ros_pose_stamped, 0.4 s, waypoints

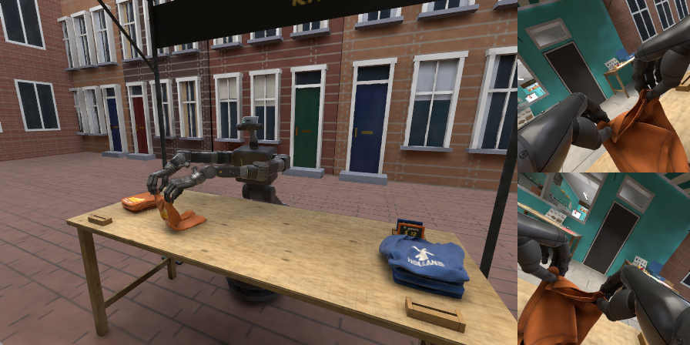R 763 -195 186, 49 16 -85, 87 -7 49, 0, tips 16 43 122, 21 57 125, 4 56 125, -12 52 122, -28 54 109. L 789 -84 174, 37 -36 -85, -81 31 -49, 3, tips 16 -40 123, 21 -57 125, 4 -58 125, -12 -59 121, -28 -54 109. Base. Camera 1568 746 545, -88 -41 -22, -42 91 0
right_pose: {position: {x: 0.7634, y: -0.1947, z: 0.1858}, orientation: {x: 0.692, y: 0.670, z: 0.242, w: 0.118}}
right_gripper: {position: 0.0000}
right_thumb: {thumb_x: 0.0161, thumb_y: 0.0427, thumb_z: 0.1224}
right_index: {index_x: 0.0207, index_y: 0.0571, index_z: 0.1252}
right_middle: {middle_x: 0.0044, middle_y: 0.0561, middle_z: 0.1248}
right_ring: {ring_x: -0.0124, ring_y: 0.0524, ring_z: 0.1219}
right_little: {little_x: -0.0277, little_y: 0.0544, little_z: 0.1093}
left_pose: {position: {x: 0.7891, y: -0.0836, z: 0.1743}, orientation: {x: -0.523, y: 0.808, z: -0.263, w: 0.061}}
left_gripper: {position: 0.0031}
left_thumb: {thumb_x: 0.0161, thumb_y: -0.0397, thumb_z: 0.1231}
left_index: {index_x: 0.0208, index_y: -0.0572, index_z: 0.1253}
left_middle: {middle_x: 0.0037, middle_y: -0.0583, middle_z: 0.1253}
left_ring: {ring_x: -0.0123, ring_y: -0.0591, ring_z: 0.1209}
left_little: {little_x: -0.0280, little_y: -0.0540, little_z: 0.1093}
base: {forward: 0.0000, left: 0.0000, turn_left: 0.000}

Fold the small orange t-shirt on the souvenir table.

right_pose: {position: {x: 0.7822, y: -0.1992, z: 0.2000}, orientation: {x: 0.680, y: 0.666, z: 0.265, w: 0.153}}
right_thumb: {thumb_x: 0.0162, thumb_y: 0.0465, thumb_z: 0.1211}
right_index: {index_x: 0.0204, index_y: 0.0512, index_z: 0.1231}
right_middle: {middle_x: 0.0045, middle_y: 0.0553, middle_z: 0.1244}
right_ring: {ring_x: -0.0125, ring_y: 0.0531, ring_z: 0.1219}
right_little: {little_x: -0.0276, little_y: 0.0551, little_z: 0.1093}
left_pose: {position: {x: 0.8018, y: -0.0862, z: 0.1830}, orientation: {x: -0.511, y: 0.802, z: -0.296, w: 0.091}}
left_gripper: {position: 0.0000}
left_thumb: {thumb_x: 0.0162, thumb_y: -0.0455, thumb_z: 0.1211}
left_index: {index_x: 0.0205, index_y: -0.0523, index_z: 0.1237}
left_middle: {middle_x: 0.0039, middle_y: -0.0556, middle_z: 0.1242}
left_ring: {ring_x: -0.0123, ring_y: -0.0589, ring_z: 0.1208}
